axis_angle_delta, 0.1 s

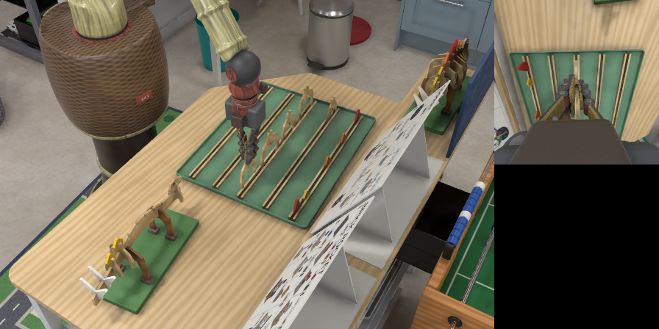R 665 12 130, 0 0 -100, -95 -30 0, 5. Base. Camera 1472 -710 1171, -53 47 -71, 69 72 -3

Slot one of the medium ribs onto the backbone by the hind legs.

position: 0.0 -2.0 2.8; rotation: -0.02 0.08 1.00 6.5; gripper: 0.0
base: 0.0 0.0 0.0
